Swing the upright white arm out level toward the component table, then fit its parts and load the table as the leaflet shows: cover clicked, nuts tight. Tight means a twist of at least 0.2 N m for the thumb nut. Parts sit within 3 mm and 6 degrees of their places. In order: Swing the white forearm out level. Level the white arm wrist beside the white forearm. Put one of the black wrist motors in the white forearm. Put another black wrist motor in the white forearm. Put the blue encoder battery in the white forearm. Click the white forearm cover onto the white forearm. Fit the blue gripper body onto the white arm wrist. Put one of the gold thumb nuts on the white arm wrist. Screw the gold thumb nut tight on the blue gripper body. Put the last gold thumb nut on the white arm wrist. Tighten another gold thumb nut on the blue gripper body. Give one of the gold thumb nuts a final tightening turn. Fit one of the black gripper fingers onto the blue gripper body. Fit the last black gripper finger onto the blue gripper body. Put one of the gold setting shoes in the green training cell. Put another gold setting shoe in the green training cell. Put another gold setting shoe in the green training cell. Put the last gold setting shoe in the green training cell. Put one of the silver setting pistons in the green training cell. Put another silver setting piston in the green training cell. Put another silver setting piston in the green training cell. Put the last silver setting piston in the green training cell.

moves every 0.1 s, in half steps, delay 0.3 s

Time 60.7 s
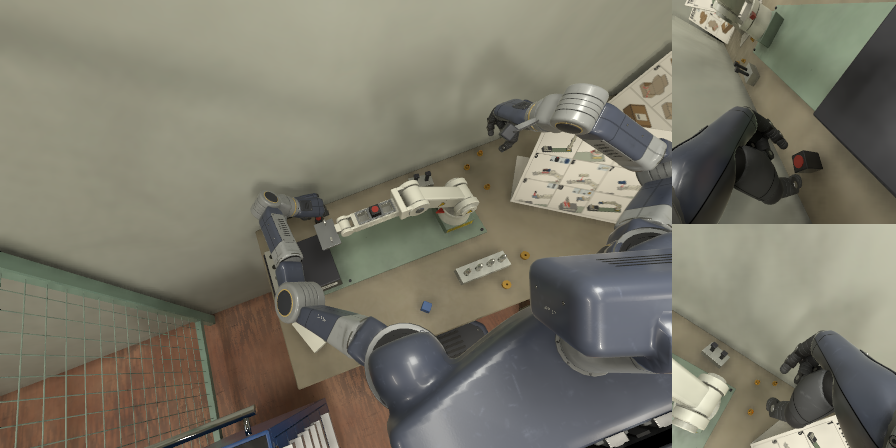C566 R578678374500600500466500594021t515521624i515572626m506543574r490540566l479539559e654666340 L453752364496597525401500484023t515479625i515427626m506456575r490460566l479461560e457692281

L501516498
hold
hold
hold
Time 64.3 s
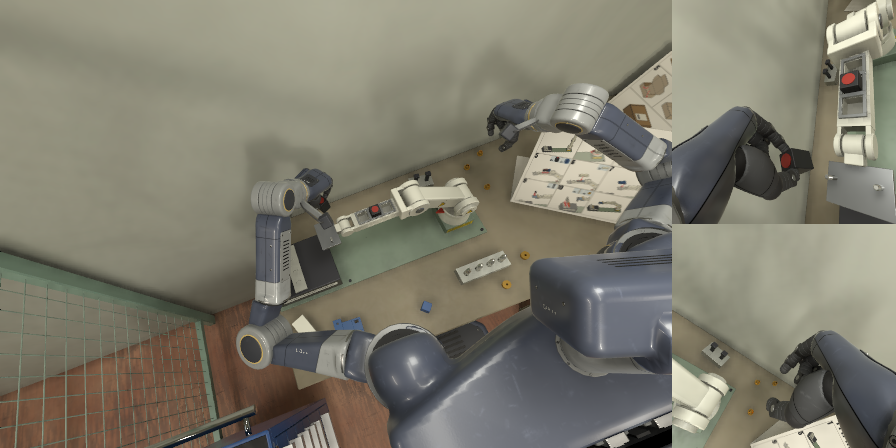C566 R578678374500600500466500594021t515521624i515572626m506543574r490540566l479539559e654667340 L469684343490599506450500413011t515472624i516436626m506455563r490457556l478458551e441677258

L539456445501462503500
L541464448500462504500e489446495
L539468452500464504500e492434499
L537480466500464504500e494420499
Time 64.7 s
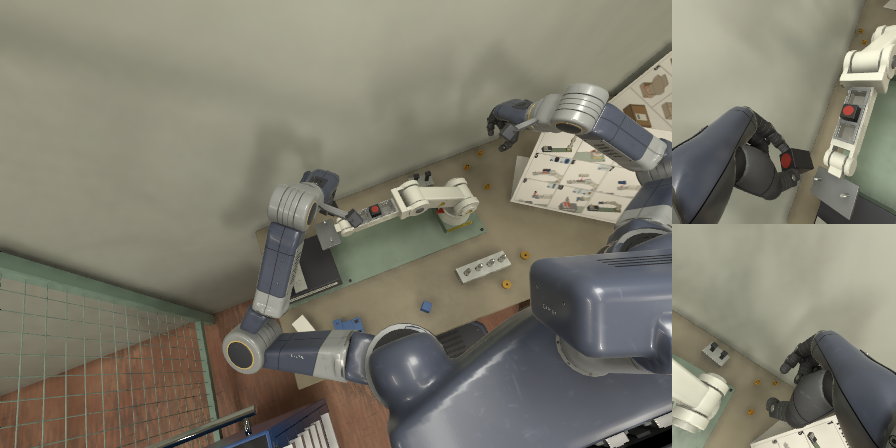C566 R578678374500600500466500594021t515521624i515572626m506543574r490540566l479539559e654667340 L477672332488599503476500403011t515472624i516436626m506455563r490457556l478458551e438668256

L532500486500464504500e501418507
R501500498 L528520506498464505500e508428527
L527532523498464505500e513442550
L526538531499464506500e522466573
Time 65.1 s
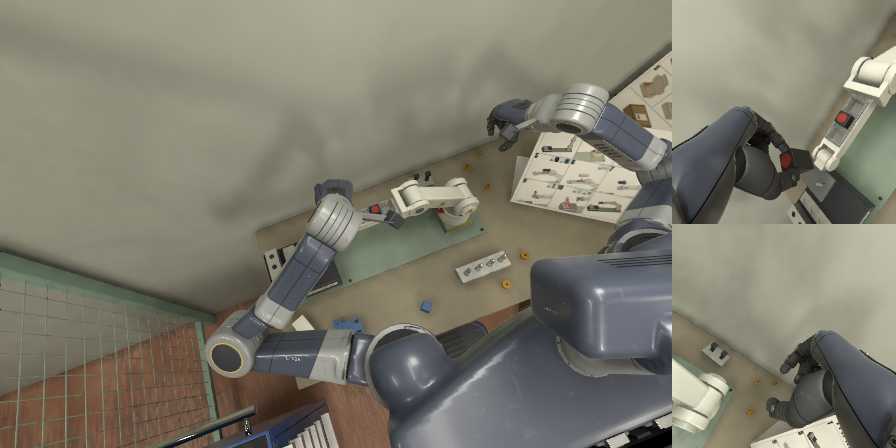C566 R578678374500600500466500594021t515521624i515572626m506543574r490540566l479539559e654667340 L484668325483599500503501400011t515472624i516436626m506455563r490457556l478458551e437652256

L524540530499464506500e528488585
L524538530499464506500e534478581
L524538530498464505500e541456571
L522540525498466505500e541454560
